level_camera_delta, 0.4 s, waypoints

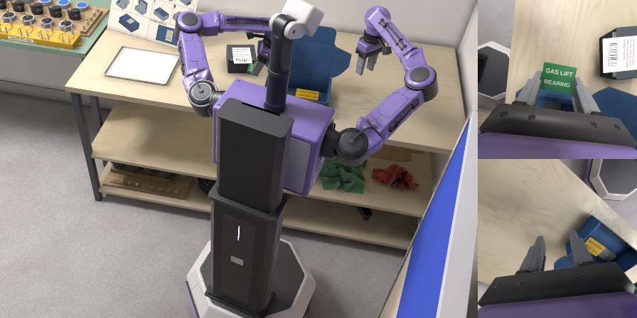R 511 1133 1618, 0 100 -1, -83 -1 -56, 44. L 118 1210 1710, -35 93 7, 20 0 98, 54. Base. Camera 2081, 3 71 71, 100 -4 0

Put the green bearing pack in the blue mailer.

R500500500 L621529484500500498490 B500500500
